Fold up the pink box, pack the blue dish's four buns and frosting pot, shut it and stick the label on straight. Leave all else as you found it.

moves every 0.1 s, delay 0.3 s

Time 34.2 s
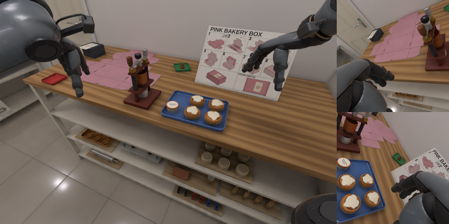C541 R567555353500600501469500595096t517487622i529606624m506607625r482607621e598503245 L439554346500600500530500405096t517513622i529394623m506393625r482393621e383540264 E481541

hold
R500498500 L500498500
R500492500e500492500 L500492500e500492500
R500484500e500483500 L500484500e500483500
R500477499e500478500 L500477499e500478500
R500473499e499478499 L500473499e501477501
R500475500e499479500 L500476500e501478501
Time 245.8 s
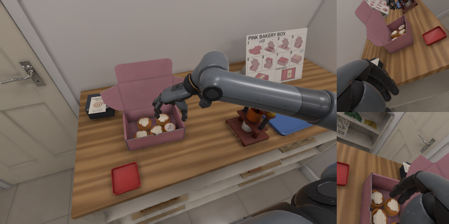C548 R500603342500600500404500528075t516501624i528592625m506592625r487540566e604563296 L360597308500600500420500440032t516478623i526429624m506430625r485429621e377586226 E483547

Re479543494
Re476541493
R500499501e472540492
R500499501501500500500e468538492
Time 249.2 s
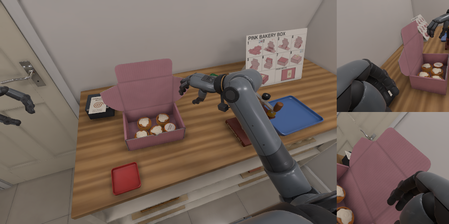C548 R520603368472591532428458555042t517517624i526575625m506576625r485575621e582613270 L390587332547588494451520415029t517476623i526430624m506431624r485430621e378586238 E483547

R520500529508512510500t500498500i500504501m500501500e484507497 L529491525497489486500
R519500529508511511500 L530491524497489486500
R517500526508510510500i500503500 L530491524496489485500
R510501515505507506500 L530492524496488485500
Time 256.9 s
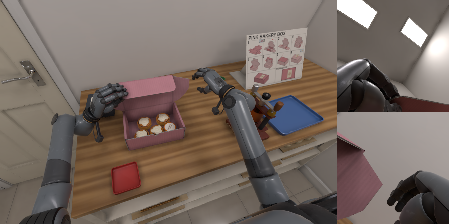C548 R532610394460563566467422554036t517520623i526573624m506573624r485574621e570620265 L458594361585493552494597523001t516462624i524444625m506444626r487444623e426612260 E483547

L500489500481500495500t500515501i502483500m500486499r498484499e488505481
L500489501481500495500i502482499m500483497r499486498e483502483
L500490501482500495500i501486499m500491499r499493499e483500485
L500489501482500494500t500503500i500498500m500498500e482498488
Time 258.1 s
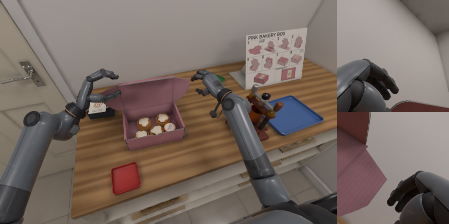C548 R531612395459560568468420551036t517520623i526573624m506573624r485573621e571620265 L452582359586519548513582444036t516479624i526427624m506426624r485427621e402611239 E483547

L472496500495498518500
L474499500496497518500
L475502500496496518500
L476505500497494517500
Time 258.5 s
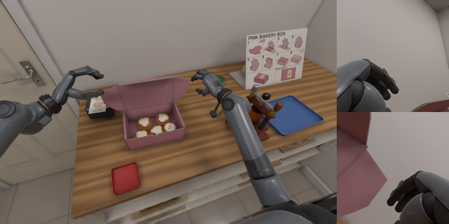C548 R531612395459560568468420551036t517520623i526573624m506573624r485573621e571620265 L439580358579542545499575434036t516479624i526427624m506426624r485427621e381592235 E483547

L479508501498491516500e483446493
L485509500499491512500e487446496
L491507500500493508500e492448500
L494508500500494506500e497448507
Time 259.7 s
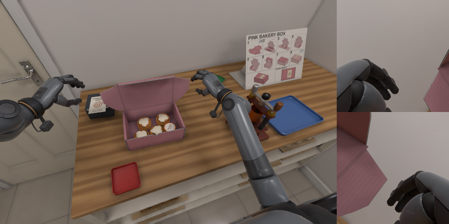C548 R531612395459560568468420551036t517520623i526573624m506573624r485573621e570620264 L418592360531571563489569428036t516479624i526427624m506426624r485427621e370535238 E483547

L518534516512492504500
L521527515511496502500
hold
L503501501502500500500
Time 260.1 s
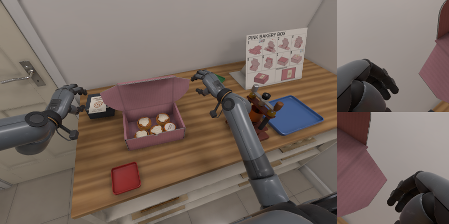C548 R531612395459560568468420551036t517520623i526573624m506573624r485573621e570620265 L417605363506566574496575434036t516479624i526427624m506427624r485427621e372538247 E483547

hold
hold
hold
L500500501
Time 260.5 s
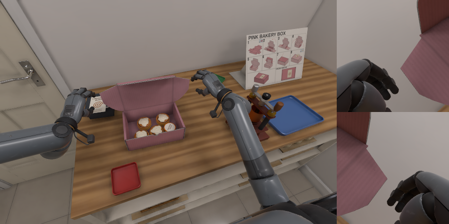C548 R531612395459560568468420551036t517520623i526573624m506573624r485573621e570620264 L421609366504560580497580440036t516479624i526427624m506427624r485427621e374547254 E483547

hold
R500500499 L501499500
hold
hold
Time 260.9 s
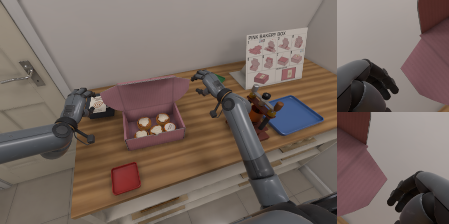C548 R531612394459560568468420551036t517520623i526573624m506573624r485573621e570620264 L421609366504560580497580440036t516479624i526427624m506427624r485427621e374547254 E483547

R499500500 L502500501
R491500496 L511501502
R483499490 L519502502
R485500487 L518502497
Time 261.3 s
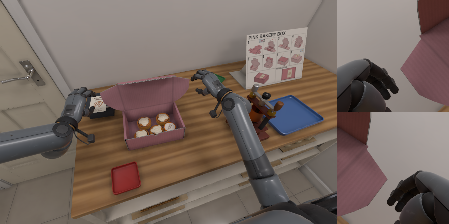C548 R531612394459560568468420551036t517520623i526573624m506573624r485573621e570620264 L421609366504560580497580440036t516479624i526427624m506427624r485427621e374547255 E483547

R493500486 L513501492
R497500485 L510500488
R496500484 L511500487
R495500482500498500500 L513500486500502500500
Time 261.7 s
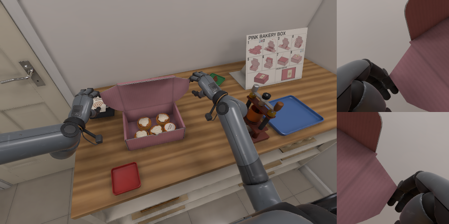C548 R526612390459560568468420552036t517520623i526573624m506573624r485573621e566622261 L428610366504560580497580440036t516479624i526427624m506427624r485427621e376549257 E483547

R497501482500497500500 L513500486500504501500
R495501481500492500500 L515499485500508501500
R490501480500487499500 L519500487500513500500
R484502483500483499500r500498500 L524501493500517500500i500499501
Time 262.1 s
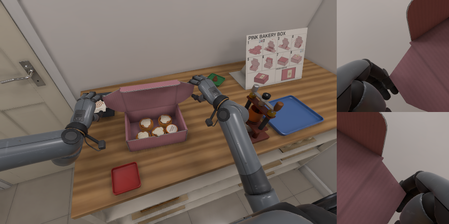C548 R525611384458560568468420551037t517520623i526574624m506573624r485573621e566622255 L432610360506560580497580440036t516479624i526427624m506427624r485427621e375549256 E483547

R481503488500483500500t501506500i500498500m500499500r500495500 L522503499500517501500
R477504489500487500500t500507500i500497500 L524504502499513501500
R476503489500492500500m500498500 L525504502499508500500
R484501492500496500500t500503500r500498500 L517501501
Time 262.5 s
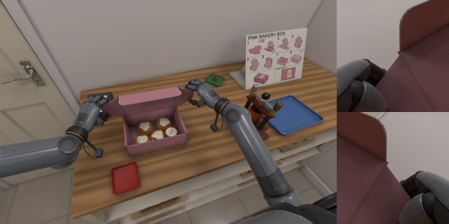C548 R520612376446560559459420544037t517519623i526574624m506573624r485572621e578618254 L440610356521560577485580442037t516479624i526426625m506427624r485427621e373549253 E483547

Rt500500499
Rt500498500i500501500 Li500500499
Rm500501500
Li500500499
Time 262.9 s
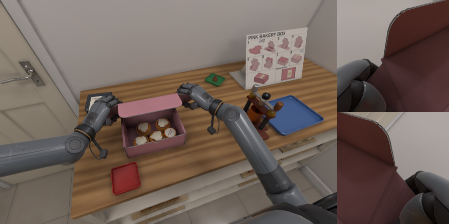C548 R512613372440560552455420540030t517525623i526571624m506571624r486568621e581616256 L449611356529561574479579443037t516480624i526426625m506427624r485427621e375550256 E483547

Rt500497500i500501500m500502500r499506500
hold
L499500499
hold
hold
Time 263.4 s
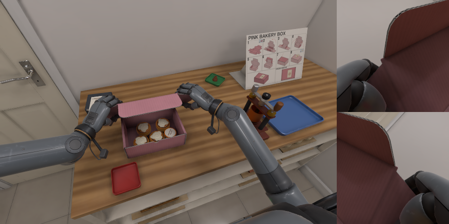C548 R512613372440560552455420540035t517522623i526573624m506572624r485571621e581616256 L449611356529561574479579443037t516480624i526427624m506427624r485427621e375550256 E483547

Li500501501
hold
R500498501496501500500t500495500i501506500m500505500r500505500 L493498499497502501500t500505500i500495500m500495500r500495500
R501495503488502501500i501507500 L480494497492506502500i501494500
R502493505483502502500i501507500 L471490496488508503500i501494500
R503492505482503502500m500502500e492502511 L468489496486509503500i500498500
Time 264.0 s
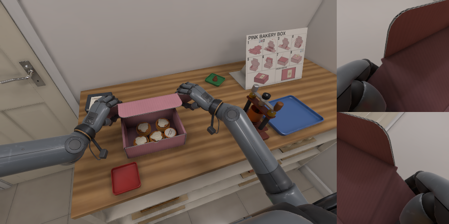C548 R512613372440560552455420540036t517520623i526573624m506573624r485574621e581616256 L448611356528561574479579443037t516480624i526427625m506427624r485427621e375550256 E483547

R504492506482503502500e491502512 L471490497486509503500
R504493506481503503500i500499500 L476492498486510504500i500501500
R504493507481503503500i500497500 L481493499487510504500
R504493507481503502500 L484494500487510505500
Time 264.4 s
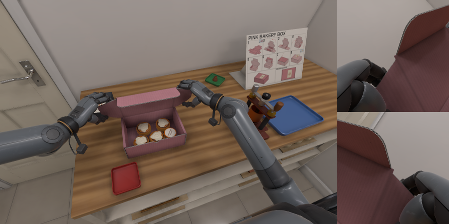C548 R513611373439568542457428555047t517516623i527581624m506578624r485578621e580617260 L440609355532571563471571435046t516484624i526421625m506422624r485422621e372541248 E483547

R503493506481503502500 L484496500487509506500
R503494506481504502500 L484496499487509506500
R504494506482503502500 L488495499487510505500
R504494507482503503500 L490495500487510505500
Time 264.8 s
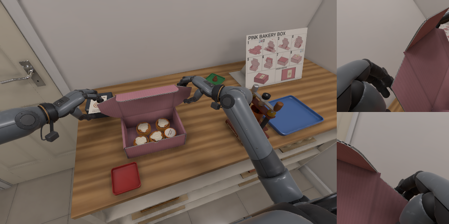C548 R514608376438575522464447577047t517515623i526579624m506579624r485578621e578616267 L429606353535585540455552428047t516485624i526421625m506422624r485422621e370543241 E483547

R504494507481503503500 L489495500487510505500
R504494507481503502500 L488496500487510505500
R503495505486502501500 L491497499490508504500
R502497502494501501500 L496498499495504502500
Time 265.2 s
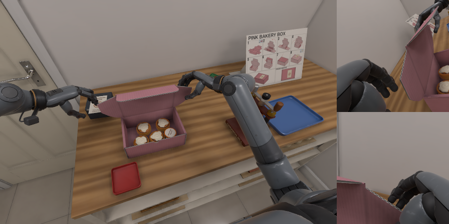C548 R516605378435576504470470590047t517515623i526579624m506579624r485578621e578613276 L423604353531593518441534427047t516485624i526421625m506422624r485422621e371547244 E483547

hold
R500499498500500500500 L501499499
hold
hold
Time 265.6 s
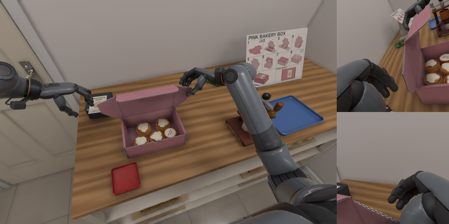C548 R517604379433574491473488596047t517515623i526579624m506579624r485578621e579610282 L419603352527596502432520430047t516485624i526421625m506422624r485422621e372547249 E483547

hold
hold
R500500500 L501500500
hold
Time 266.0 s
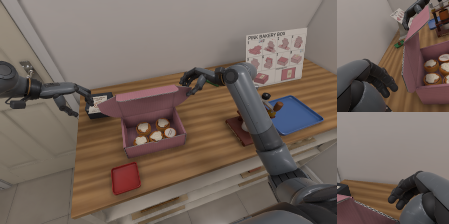C548 R517603379433574491473488596047t517515623i526579624m506579624r485578621e579610282 L419603352527596502431520430047t516485624i526421625m506422624r485422621e372547250 E483547

hold
hold
Le499507499
Re499500500 Le499519497
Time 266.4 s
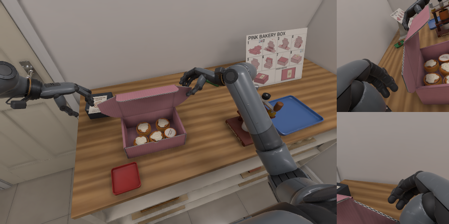C548 R517603379433574491473488596047t517515623i526579624m506579624r485578621e579610282 L420603352527596502431520430047t516485624i526421625m506422624r485422621e372547250 E483547

Le500526498
Le501529497
Le503533498
L500501500e505534499
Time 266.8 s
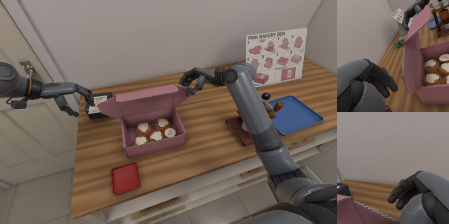C548 R517604379433574491473488596047t517515623i526579624m506579624r485578621e578610282 L420603352527596502431520430047t516485624i526421625m506422624r485422621e372551249 E483547

Le508535500
Le510535500
Le513536503
L500500499e517537505
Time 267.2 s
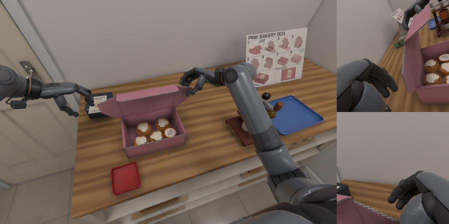C548 R517603379433574491473488596047t517515623i526579624m506579624r485578621e578610282 L420603352527596502431520430047t516485624i526421625m506422624r485422621e373564248 E483547

Le520535507
L500501500e523534509
Le519526508
L500500500
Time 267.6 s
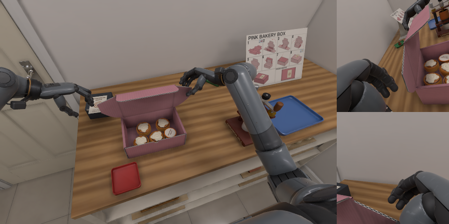C548 R517603379433574491473488596047t517515623i526579624m506579624r485578621e578610282 L420603352527596502432521430047t516485624i526421625m506422624r485422621e379580249 E483547

hold
hold
hold
R500501498501502500500t500501500i500499500m500499500r500498500 L504497500498493497500t500498500i500502500m500501500r500501500
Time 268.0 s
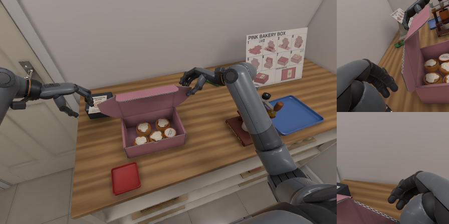C548 R517603379433574491473488596047t517515623i526579624m506579624r485578621e578610282 L419603352527596502432520430047t516485624i526421625m506422624r485422621e386590251 E483547

R501503496502504501500t500505500i500495500m500495500r500495500 L507493500496486493500t500495500i500505500m500505500r500505500
R501503494502505502500r500495500 L508492500495483492500i500505500
R501502494502504502500t500504500i500495500m500495500r500494500 L508492499495483492500t500495500i499506500m500505500r500505500
R500501497501502501500t500503500i500495500m500495500 L509492500495483492500t500496500i500505500m500505500r500505500
R501501500500501500500t500503500r500497500 L509493500495483492500t501498500i500502500m500501500
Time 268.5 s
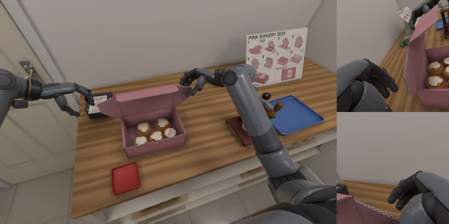C548 R517604378433574494476486596044t517517623i526577625m506577624r485576621e578611280 L421601352531595502440521423043t516483624i526423625m506423624r485423621e386591250 E483547

Rt500503500i500497500 L509493500496483491500t501491498i500506498m500502499r500502500
R500500500i500499500 L508494500496483491500t500498500i500502500m500501500
Rt501507499i500496499m500498499 L509495500496484492500t500494499i500504499m500502500e508511493
Rt500499500i500500501m500500501 L510497500497484492500t500503501i500498501m500501501
